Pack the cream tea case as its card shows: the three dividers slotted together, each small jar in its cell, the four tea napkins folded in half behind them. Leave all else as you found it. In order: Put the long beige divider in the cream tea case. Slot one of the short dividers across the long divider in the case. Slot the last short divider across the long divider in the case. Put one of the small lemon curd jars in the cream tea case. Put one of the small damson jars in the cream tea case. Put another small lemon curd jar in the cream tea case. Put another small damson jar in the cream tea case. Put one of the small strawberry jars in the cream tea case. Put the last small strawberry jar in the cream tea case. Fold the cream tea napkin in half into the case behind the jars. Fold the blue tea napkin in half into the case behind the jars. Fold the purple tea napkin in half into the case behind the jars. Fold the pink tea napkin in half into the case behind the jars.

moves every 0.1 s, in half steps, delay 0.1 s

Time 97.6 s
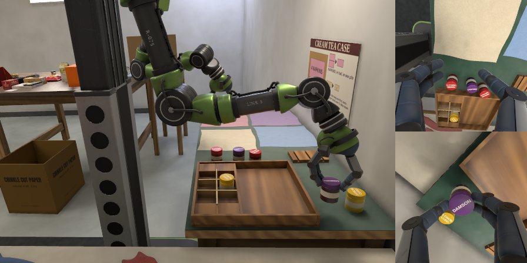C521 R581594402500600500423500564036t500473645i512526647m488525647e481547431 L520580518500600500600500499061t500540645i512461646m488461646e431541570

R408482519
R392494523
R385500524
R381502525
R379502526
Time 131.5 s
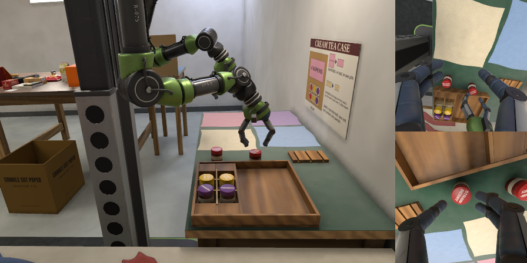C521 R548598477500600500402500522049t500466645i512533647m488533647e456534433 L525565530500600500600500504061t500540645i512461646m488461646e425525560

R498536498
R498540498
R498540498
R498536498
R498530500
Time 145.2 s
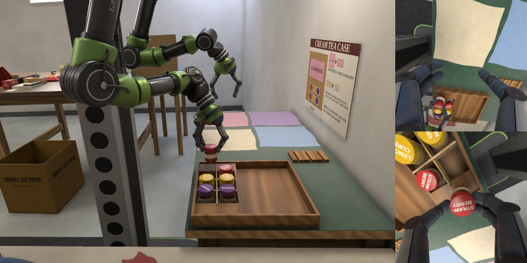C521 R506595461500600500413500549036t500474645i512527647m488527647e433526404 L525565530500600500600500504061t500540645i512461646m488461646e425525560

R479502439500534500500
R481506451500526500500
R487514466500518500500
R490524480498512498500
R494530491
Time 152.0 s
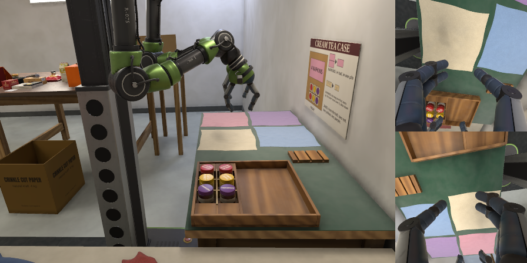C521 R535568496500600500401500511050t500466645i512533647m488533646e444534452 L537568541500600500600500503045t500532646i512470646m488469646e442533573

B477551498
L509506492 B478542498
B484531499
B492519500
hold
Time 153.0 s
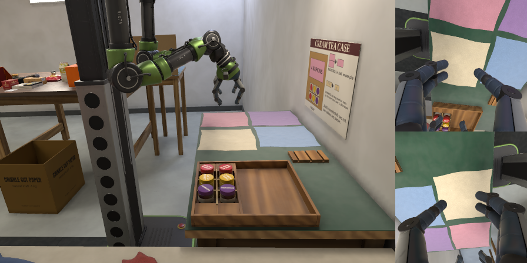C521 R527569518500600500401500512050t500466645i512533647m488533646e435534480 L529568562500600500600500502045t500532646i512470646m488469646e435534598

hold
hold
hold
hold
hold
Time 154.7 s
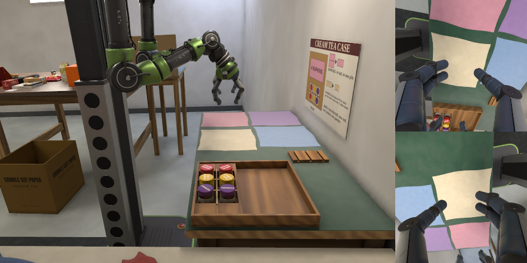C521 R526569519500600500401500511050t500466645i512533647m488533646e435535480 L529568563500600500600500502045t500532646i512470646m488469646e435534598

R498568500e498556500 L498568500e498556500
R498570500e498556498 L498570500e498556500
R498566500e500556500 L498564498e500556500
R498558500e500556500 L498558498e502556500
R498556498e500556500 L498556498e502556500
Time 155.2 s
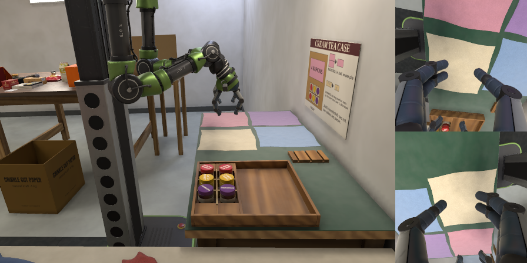C521 R526581519500600500401500512050t500466645i512533647m488533646e435545480 L529580563500600500600500502045t500532646i512470646m488469646e435545599

R498554498e502556500 L498556500e502556500
R498556500e502556502 L498556500e502556500
R498554500e502556502 L498556500e502556500
R498546500e505556503 L498546500e503556497
R498532500e505544503 L498532500e505544497
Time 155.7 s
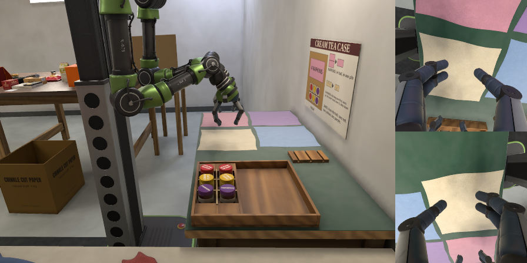C521 R526592518500600500401500512050t500466645i512533647m488533646e435556480 L529591563500600500600500502045t500532646i512470646m488469646e435556599

hold
hold
hold
hold
R498510498 L498510500
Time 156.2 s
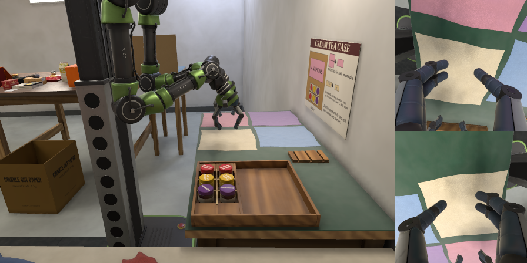C521 R526596519500600500401500511050t500466645i512533647m488533646e435562480 L529595563500600500600500502045t500532646i512470646m488469646e435561598

R498520498t500504500i500497500m500497500 L498520500
R498536500t500503500m500498500 L498536500
R496548501t500504500i500497500m500497500 L498548500
R497560503t500501500i500499500m500500501 L496562501
R495568503m500499500 L496568501
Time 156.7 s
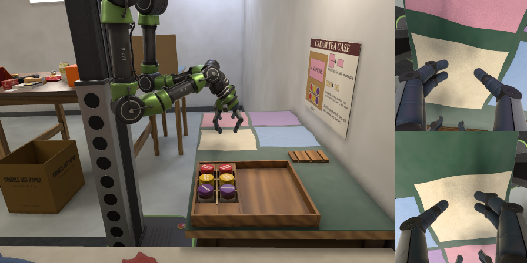C521 R526601519500600500401500512045t500469645i512531647m488531646e434562480 L529601563500600500600500502045t500532646i512470646m488469646e434561599

R497566503 L496568501
R496558501 L498560500
R496546501 L498548500
R496534501 L498536500
R496526501 L498526500
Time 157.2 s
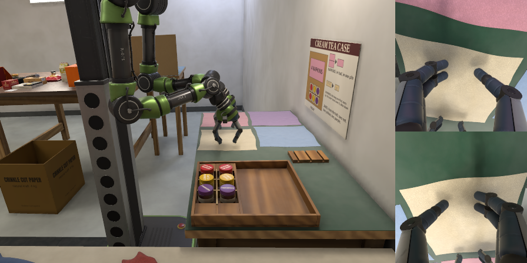C521 R526613519500600500401500511044t500469645i512531647m488530647e433562479 L528613564500600500600500502045t500532646i512470646m488469646e433561600

R498520500 L498520498
R498518500 L498516498
R498516500 L498516500
R500514500 L498516500
R500514500 L498514500
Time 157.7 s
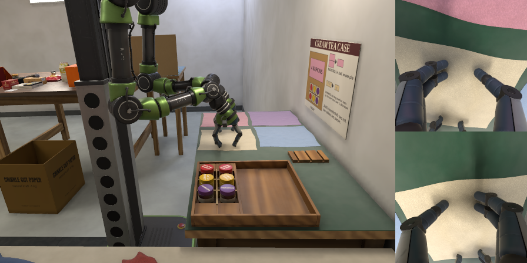C521 R525616519500600500401500512044t500469645i512531647m488530647e433562479 L528616564500600500600500502045t500532646i512470646m488469646e433561600

L498510500
Rt500499500
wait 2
R498512498
Rm500500501 L498510500
Rt500498501
R498514498
hold
L500512500
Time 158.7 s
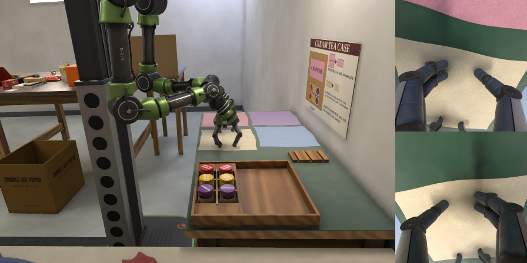C521 R525616519500600500401500511044t500469646i512531646m488530647e433562479 L528617564500600500600500502045t500532646i512469646m488469646e432561600

Lt500500499
hold
Ri500500501m500501501 Li500500501
Lm500500501
Rt500505500i500495500m500495500 L500510500t500496501i500504501m500504501
hold
Rt500506500i500495500m500495500 Lt500496501i500505500m500505500
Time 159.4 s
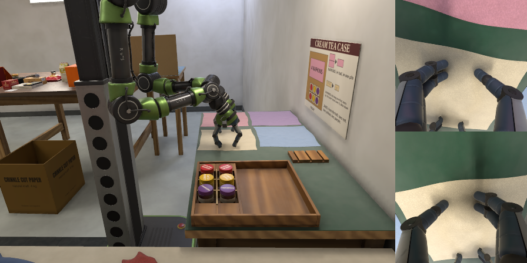C521 R525616519500600500401500511044t500469646i512530647m488530647e433562479 L528617564499600500600501502044t500531645i512470647m488470647e433561600

Rt500501500i500495500m500495500 L500512500t500495500i500506500m500506500
Ri500495500m500499500 Lt500494500
Ri500494500 Li500501500m500506500
Lt500494500m500506500
Rt500504499i500497499m500497499 Lt500494500m500506500
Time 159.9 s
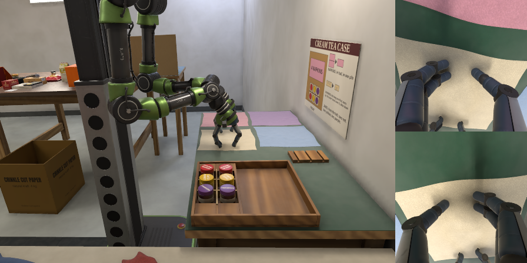C521 R525616519500600500401500511042t500470646i512529647m488529647e433562479 L528616564500600500600500502036t500526646i512471647m488476647e433561600

Rt500508498i500495499m500495499 Lt500498499m500506499
Rt500511497i500492498m500492498 Lm500506499
R500512500t500513496i500488497m500491498 Li500502499m500506500
Rt500510497i500488498m500492498 L498510500
R502508500t500507498i500487498m500494499 L500508500m500504500
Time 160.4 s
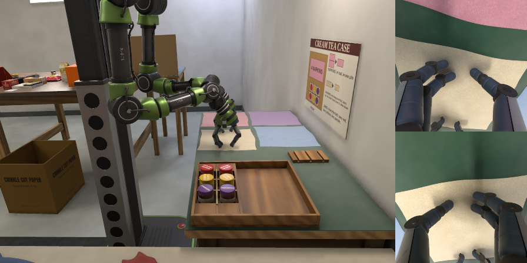C521 R525617519499600500401499512028t500480643i512528646m488522645e433562479 L528617564500600500600500502030t500524645i512470646m488484646e433561600

Rt500496504i500503502m500501502 Lm500505500
R500504498t500497504m500500502 L500506500t500499500i500501500m500502499
Rt500498503m500499502 Lt500494498i500505499m500505498
Rt500502501m500497501 Lt500489497i500508499m500509497
Rt500503501m500496501 L500506500t500488496i500510498m500509497
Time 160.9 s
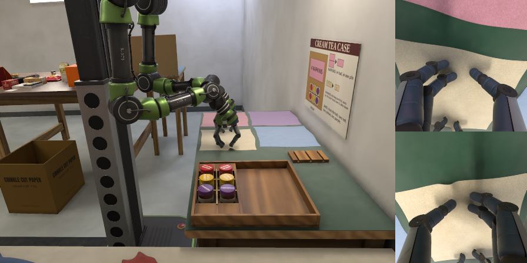C521 R526617519500600500401500511021t500483645i512524646m488518646e433562479 L528617564500600500600500502026t500523645i512472646m488487646e433561600

Rt500504500m500495500 Lt500491497i500508498m500508497
Rt500505500m500494500 Lt500493498i500507499m500506498
Rt500505500m500494500 Lt500503504i500501502m500499503
Rt500505500m500499499
Rt500505500m500499499 Lt500503504i500501502m500499503
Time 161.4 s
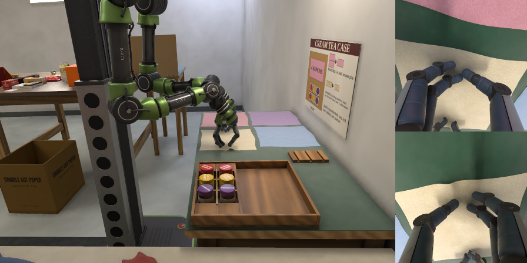C521 R525616519500600500401500511016t500488645i512527647m488516647e433562479 L528617564500600500600500502003t500510642i512482645m488497643e433561600

Rt500505500 Lt500498501i500503501m500503501
Rt500505500 Lt500496500i500504500m500504500
Rt500506500 Lt500495500i500505500m500505500
Rt500503499i500498500m500498500 Lt500495500i500506500
Rt500508496i500493498m500494498 Lt500495500i500501500
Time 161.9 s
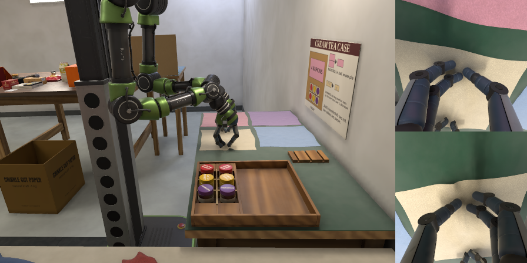C521 R526616519501600500401500511011t500493646i512527647m488516647e433562479 L528616564500600500600500502003t500511645i512482647m488498647e433561600

Rt500512494i500489498m500490497 Lt500495500
Rt500512493i500489497m500490496 Lt500494500
Rt500508496 Lt500494499
Rt500507497i500495499m500492498 Lt500496498i500504499m500505498
Lt500491495i500509497m500509496
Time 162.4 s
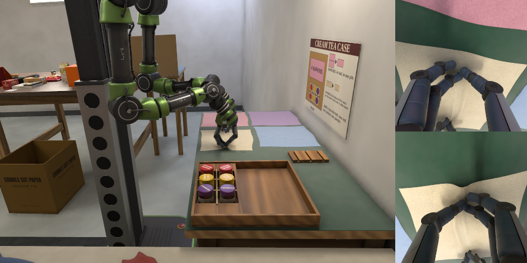C521 R525617519500600500401500511000t500503642i512517644m488511645e433562479 L529616564500600500600500502000t500506646i512483647m488497648e433561600

Lt500487493i500512496m500513494
Rt500506497i500498500m500491497
R500508500i500497500
Rt500507497m500491497
hold
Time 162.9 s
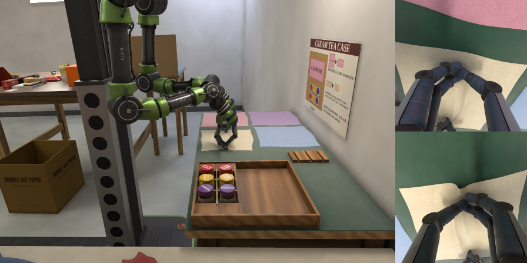C521 R526617519500600500401500511000t500504642i512514645m488511646e433562479 L528616564500600500600500502000t500502644i512493644m488498647e433561600

Ri500498499m500490497
Ri500497499
Rt500507496
Rm500489496
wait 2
R498504500 L500504500
R498500500 L500498500
R498494500 L500492500
R500488500i500497499 L498488498
R498484500 L498486498
R498482498 L496484499
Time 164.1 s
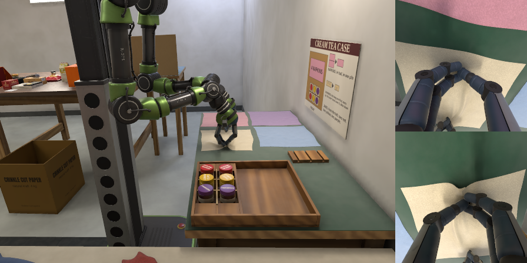C521 R526616519500600500401500512000t500504642i512514645m488509646e433562479 L529615564500600500600500502000t500502644i512493644m488498647e433561600

R498480498 L498482500m500508495
R498482498 L498482500
R500482500 L498482500
R500484500t500503497 L500482500t500491495m500509495
R498488500 L498486500
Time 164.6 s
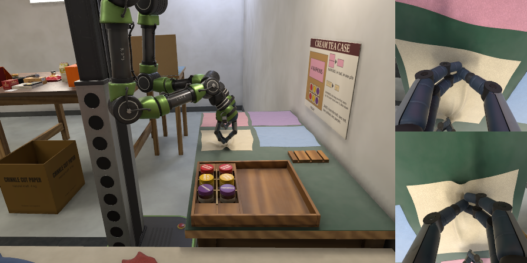C521 R526611519500600500401500511000t500504642i512513644m488509646e433562479 L528611564500600500600500502000t500501644i512493644m488497647e433561600

hold
hold
R498500500
hold
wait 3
L500502500
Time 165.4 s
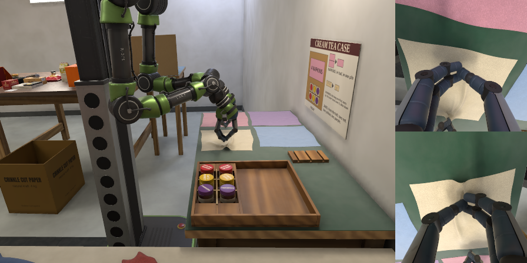C521 R526610519500600500401500511000t500503642i512512644m488508646e433562479 L528610564500600500600500502000t500501644i512493644m488497647e433561600

R500500498
hold
hold
R500502500
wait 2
R498502500t500503498i500499500m500493497 Lt500493496i500502499m500508496
Rt500489503i500509502m500505501 Lt500507501i500491502m500494500
Rt500466505i500520503m500524502 Lt500527504i500478504m500471502
Rt500454504i500534502m500532502 Lt500539503i500463503m500464502
Ri500527501m500534500 Lt500540500i500469501m500463499
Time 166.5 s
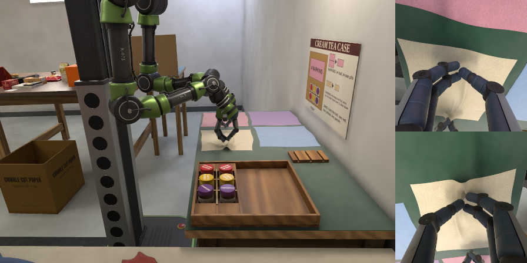C521 R526610519500600500401500511008t500491645i512520646m488513647e433562479 L529610564500600500600500502004t500509645i512485646m488490647e433561600

Rt500476498i500518499 Li500478499m500477498
Lm500487498
Rt500495499m500505499
hold
R498502500
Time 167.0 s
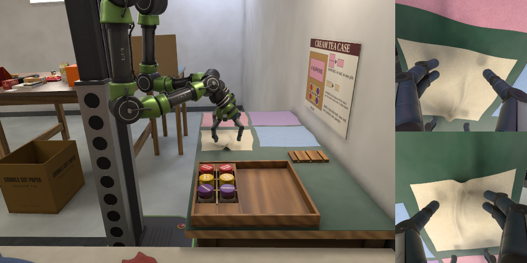C521 R526610519500600500401500511079t500451645i512548646m488547647e433562479 L529610564500600500600500502079t500549645i512453647m488453647e433561600

R498504500m500501500 L498504498
R498506500 L498506498
R498508500 L498508500
R496514499 L498514500
R496520499 L496520501
R494524499 L496524501
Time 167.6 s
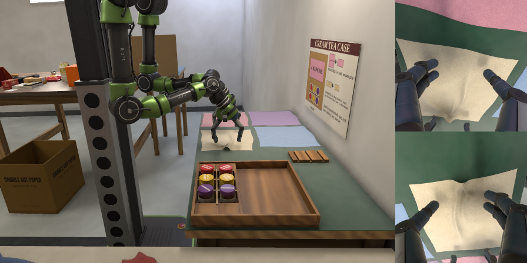C521 R526611519500600500401500511079t500451645i512548646m488548647e433562479 L528611564500600500600500502079t500549645i512452647m488452647e433561600

R496528499 L496526499
R496526501 L496526499
R496526501 L496526499
R496522501 L496522501
R496516501 L498516500
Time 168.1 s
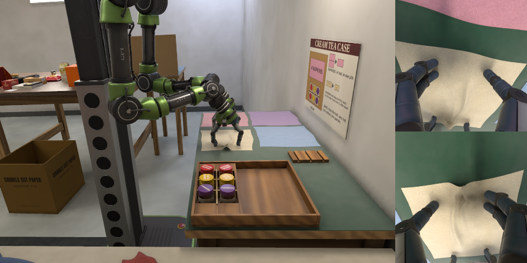C521 R525616519500600500401500512079t500451645i512548646m488548647e432562479 L528616564500600500600500502079t500549645i512452647m488452647e432561600

L498510500
hold
hold
L498508500
hold
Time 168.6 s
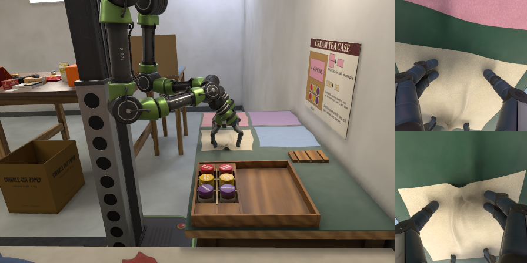C521 R525617519500600500401500511079t500451645i512548646m488548646e432562479 L528617564499600500600501502080t500549645i512452646m488452646e432561600

Ri500501501
hold
Rt500501500i500499501m500499501 Lt500499500i500501500m500501500
Rt500505500i500495500m500495500 Lt500494500i500505500m500505500
hold
Rt500505500m500495500 Lt500495500i500506500m500505500
Rt500504500i500495500m500495500 Lm500506500
Rt500506500 Lt500494500i500505500
Rt500515499i500488500m500488500 Lt500484499i500512500m500512500
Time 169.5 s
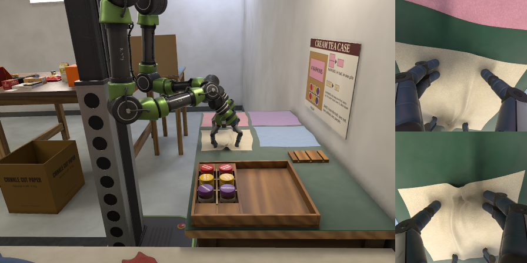C521 R525617519500600500401500511073t500455645i512546646m488546646e432562479 L527617564500600500600500502072t500544645i512455646m488455646e432561600

Rt500523496i500481498m500481498 Lt500476496i500519499m500518499
R500510498t500521496i500481498m500481498 Lt500481496
Rt500511498 Lt500491499m500513499
Rt500504500i500490499m500492499 Lt500498501i500509499m500508499
Rt500500502i500493501m500496501 Li500506500m500504500
